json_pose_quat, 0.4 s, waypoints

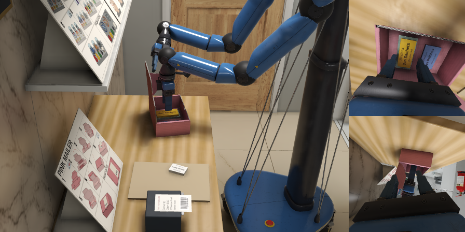R 568 -196 143, 20 80 -57, -93 -3 -37, 50. L 562 -25 67, 0 0 -100, -2 100 0, 54. Base. Camera 795 1629 1061, -13 -83 -53, -99 15 1
{"right": {"position": [0.568, -0.196, 0.143], "rotation": [0.423, -0.691, 0.555, 0.191], "gripper": 0.050}, "left": {"position": [0.562, -0.025, 0.067], "rotation": [0.001, -0.012, 1.000, 0.000], "gripper": 0.054}, "base": [0.000, 0.000, 0.000]}

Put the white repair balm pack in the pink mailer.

{"left": {"position": [0.560, 0.045, 0.102], "rotation": [0.000, 0.061, 0.998, 0.001]}}
